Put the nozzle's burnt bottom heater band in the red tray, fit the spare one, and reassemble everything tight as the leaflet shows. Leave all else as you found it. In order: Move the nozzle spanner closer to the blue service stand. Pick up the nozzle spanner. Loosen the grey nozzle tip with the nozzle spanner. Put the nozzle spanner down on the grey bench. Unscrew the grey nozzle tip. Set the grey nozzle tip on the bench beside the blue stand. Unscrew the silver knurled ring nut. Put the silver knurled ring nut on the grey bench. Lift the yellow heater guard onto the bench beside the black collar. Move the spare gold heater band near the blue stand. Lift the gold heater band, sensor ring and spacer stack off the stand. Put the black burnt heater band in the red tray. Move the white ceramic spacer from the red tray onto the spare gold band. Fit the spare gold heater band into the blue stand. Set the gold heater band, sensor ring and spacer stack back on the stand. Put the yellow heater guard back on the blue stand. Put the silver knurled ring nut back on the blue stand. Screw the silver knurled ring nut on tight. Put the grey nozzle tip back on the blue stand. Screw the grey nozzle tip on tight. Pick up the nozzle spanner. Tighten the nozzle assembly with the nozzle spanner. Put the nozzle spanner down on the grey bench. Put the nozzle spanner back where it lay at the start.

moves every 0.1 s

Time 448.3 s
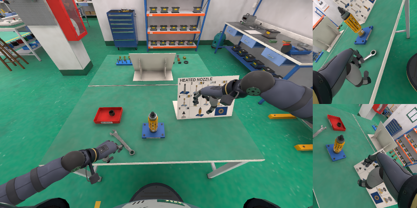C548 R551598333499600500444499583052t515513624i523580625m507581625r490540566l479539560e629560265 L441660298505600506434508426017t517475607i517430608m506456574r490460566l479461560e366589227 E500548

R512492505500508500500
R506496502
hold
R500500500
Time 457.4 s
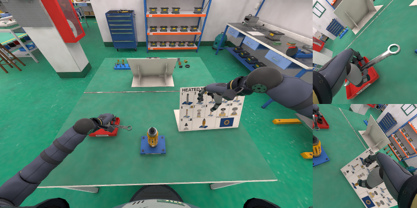C548 R555596334499600500450499587052t515513624i523580625m507581625r490540566l479539560e630559264 L429649339501600507487507401006t518469606i518439608m506456568r490459561l479460555e381611244 E500548

L490499534501487500500
L490499534501487500500
L491499534500487501500
L491499534500487501500
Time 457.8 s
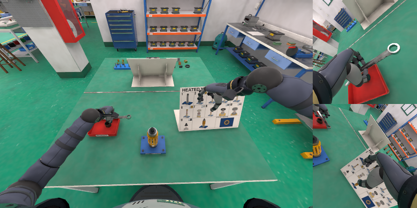C548 R555596334499600500450499587052t515513624i523580625m507581625r490540566l479539560e630559264 L425649354500600507506507400006t518469606i518439608m506456568r490459561l479460555e390616255 E500548

L491499534501487500500
L490499534501487500500
L490499533500487501500
L490499533500487501500
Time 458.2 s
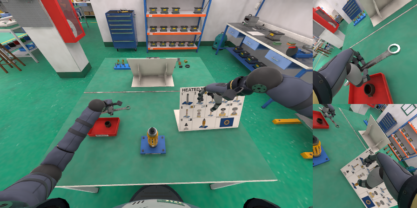C548 R555596334499600500450499587052t515513624i523580625m507581625r490540566l479539560e630559264 L421649368498600507525507403006t518469606i518439608m506456568r490459561l479460555e398617267 E500548

L490499534501487500500
L490499534501487500500
L490499534501487501500
L490499533500487501500
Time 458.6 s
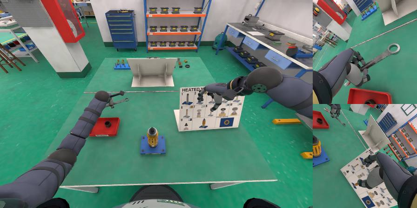C548 R555596334499600500450499587052t515513624i523580625m507581625r490540566l479539560e630559264 L416649383497600507543507410006t518469606i518439609m506456568r490459561l479460555e407615280 E500548

L491501532500487500500
L492507527501489500500
L494514521501491501500
L496522512501493501500
